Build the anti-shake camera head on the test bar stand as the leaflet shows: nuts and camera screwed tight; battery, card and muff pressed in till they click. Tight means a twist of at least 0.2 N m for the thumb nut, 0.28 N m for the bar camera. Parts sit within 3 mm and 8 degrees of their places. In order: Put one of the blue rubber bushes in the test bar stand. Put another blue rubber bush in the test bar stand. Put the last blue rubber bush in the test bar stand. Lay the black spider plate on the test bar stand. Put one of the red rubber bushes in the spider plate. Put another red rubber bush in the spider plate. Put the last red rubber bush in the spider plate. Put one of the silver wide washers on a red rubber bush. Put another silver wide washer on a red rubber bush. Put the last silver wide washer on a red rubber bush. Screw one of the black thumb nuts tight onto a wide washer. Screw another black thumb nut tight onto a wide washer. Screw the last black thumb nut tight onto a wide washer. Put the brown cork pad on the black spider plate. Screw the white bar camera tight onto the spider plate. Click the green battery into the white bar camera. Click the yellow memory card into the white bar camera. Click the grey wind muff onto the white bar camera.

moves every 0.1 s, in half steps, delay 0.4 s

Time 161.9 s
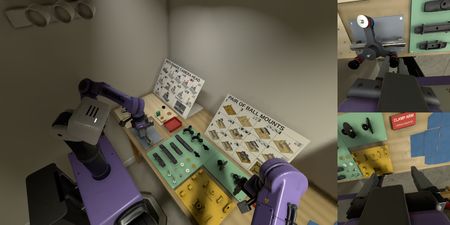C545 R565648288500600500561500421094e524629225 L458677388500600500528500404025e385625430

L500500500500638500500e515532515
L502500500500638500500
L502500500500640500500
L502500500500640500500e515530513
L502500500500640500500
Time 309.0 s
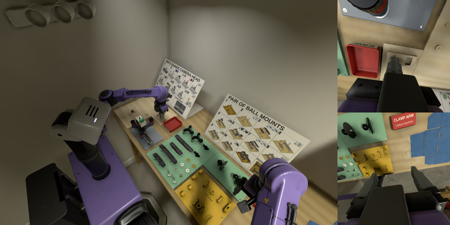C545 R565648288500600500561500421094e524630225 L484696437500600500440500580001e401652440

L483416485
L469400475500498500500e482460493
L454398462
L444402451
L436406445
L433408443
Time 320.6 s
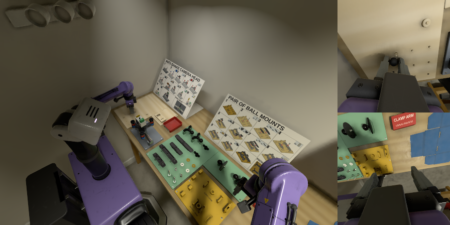C545 R565648288500600500561500421094e523630225 L427700459500600500522500402029e355669424

L500500500500500500494
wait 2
L502470492500504500500
L509442480500512500500
L520424459500524500500
L531424437500538502500
L538426424500546502500
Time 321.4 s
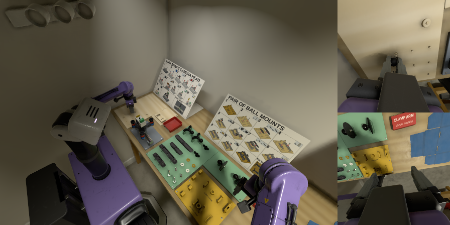C545 R565648288500600500561500421094e523630225 L427700459500600500522500402018e355669424

L540428418498548502500
L540428418498550500500
L540428418498550500500
L542428416498550500500
L542428416498550500500
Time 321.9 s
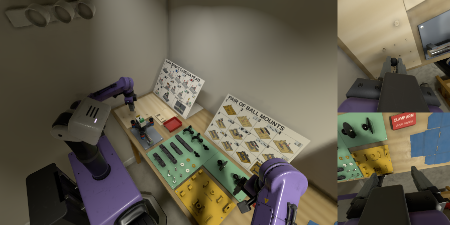C545 R565648288500600500561500421094e523630225 L434683446500600501496501400018e358661427

L542428416498550500500
L542428416498550500500
L540432416498550500500
L540436416498550500500
L540450418498550500500
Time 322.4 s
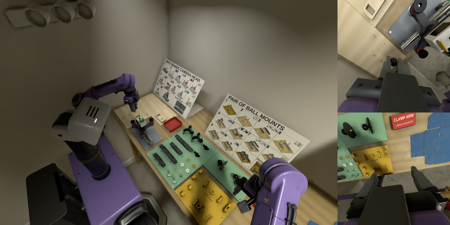C545 R565648288500600500561500421094e523630225 L441669430500600501463500407018e364650430

L540468420498548498500
L533496435500538498500
L524516455500528498500
L513520477
L504514490
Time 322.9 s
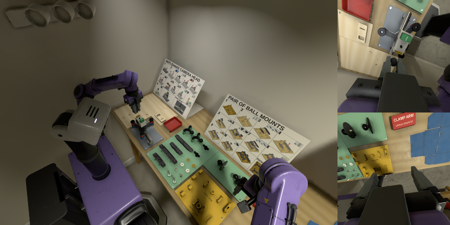C545 R565648288500600500561500421094e523630225 L451656410499600500429500429018e376632430

hold
hold
hold
hold
hold
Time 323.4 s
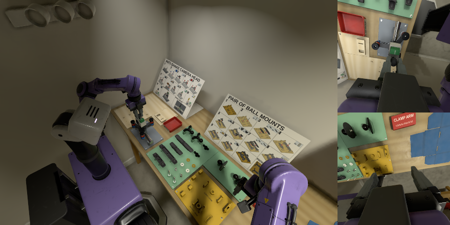C545 R565648288500600500561500421094e523630225 L454658404500600500421500439018e379631431

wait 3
L502502500
L502506500
L500512502
L500514502
L500514502
L500514500
L500518500
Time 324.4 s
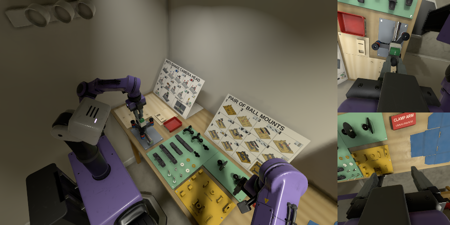C545 R565648288500600500561500421094e523630225 L454659404500600500421500438018e379631431

L500514498
L500510498498500500500
hold
L500506498
hold
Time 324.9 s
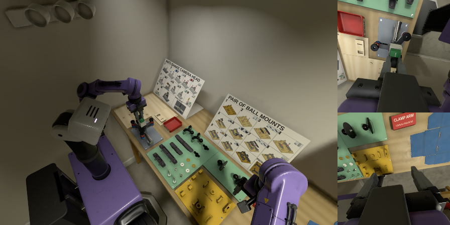C545 R565648288500600500561500421094e524630225 L454662405500600500421500438019e379633431

hold
L500502498
L500500498
L500498498
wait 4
L500498498500500500515
L500498498500500500510
hold
hold
L500488502
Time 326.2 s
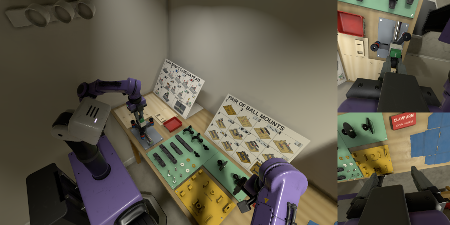C545 R565648288500600500561500421094e523630225 L454662405500600500421500438018e379633431

L500462502
L492434496500500500540
L481412483500500500540
L471412475500500500540e493458476
L467424474500500502540e489466477
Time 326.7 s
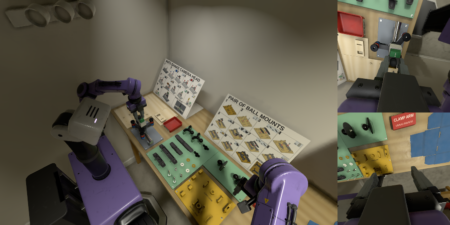C545 R565648288500600500561500421094e523630225 L454661405500600500421500439028e379633431

L473448481500500502540
L484474489500500502540
L494490496500500500522
hold
hold
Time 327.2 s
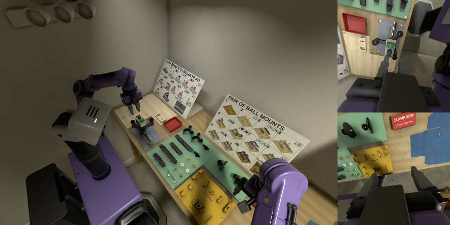C545 R565648288500600500561500421094e523630225 L449644401500600500421500439033e377624426

hold
hold
hold
hold
hold
